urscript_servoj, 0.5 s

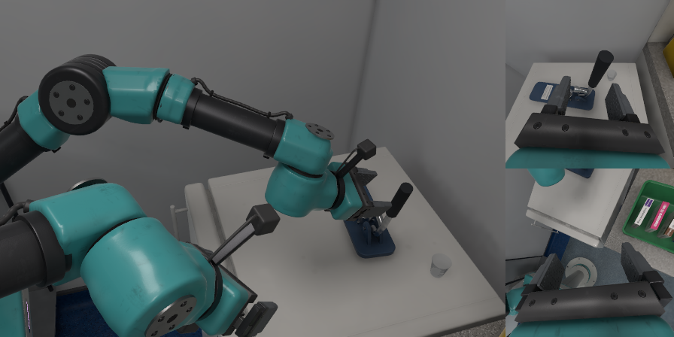R joints -13 -6 118 -9 37 170, 481 -264 370, 52 32 -79, 42 -90 -9, 94. L joints -26 55 63 89 -31 68, 839 -80 224, 91 -2 -41, -13 -96 -25, 58. Camera 369 -583 871, 30 68 -67, 92 -40 1
servoj([-0.2349, -0.0978, 2.0546, -0.1508, 0.6534, 2.9636]) # right
rq_move(0) # right
servoj([-0.4570, 0.9611, 1.0916, 1.5594, -0.5382, 1.1816]) # left
rq_move(96) # left

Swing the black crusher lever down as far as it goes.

servoj([-0.2339, -0.0979, 2.0542, -0.1481, 0.6532, 2.9608]) # right
servoj([-0.4978, 1.0023, 1.0099, 1.5760, -0.6420, 1.1941]) # left
